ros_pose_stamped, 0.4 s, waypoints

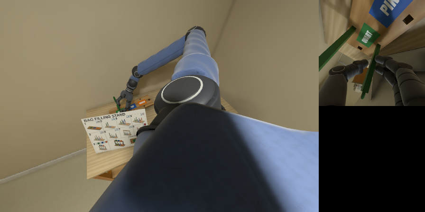R 599 -464 123, 30 58 -76, -95 17 -25, 17, tips 0 -21 177, 15 18 178, -15 20 178. Base. Head -68 52. Camera 82 -81 868, 23 -57 -79, -93 -37 0
pose: {position: {x: 0.5990, y: -0.4635, z: 0.1230}, orientation: {x: -0.634, y: 0.690, z: 0.123, w: 0.327}}
gripper: {position: 0.0173}
thumb: {thumb_x: 0.0000, thumb_y: -0.0210, thumb_z: 0.1766}
index: {index_x: 0.0152, index_y: 0.0178, index_z: 0.1779}
middle: {middle_x: -0.0152, middle_y: 0.0198, middle_z: 0.1784}
base: {forward: 0.0000, left: 0.0000, turn_left: 0.000}
head: {pan: -1.187, tilt: 0.905}

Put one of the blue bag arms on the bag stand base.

pose: {position: {x: 0.5935, y: -0.4729, z: 0.1337}, orientation: {x: -0.634, y: 0.690, z: 0.123, w: 0.327}}
gripper: {position: 0.0204}
thumb: {thumb_x: 0.0000, thumb_y: -0.0219, thumb_z: 0.1767}
index: {index_x: 0.0152, index_y: 0.0203, index_z: 0.1781}
middle: {middle_x: -0.0152, middle_y: 0.0195, middle_z: 0.1785}
head: {pan: -1.186, tilt: 0.905}
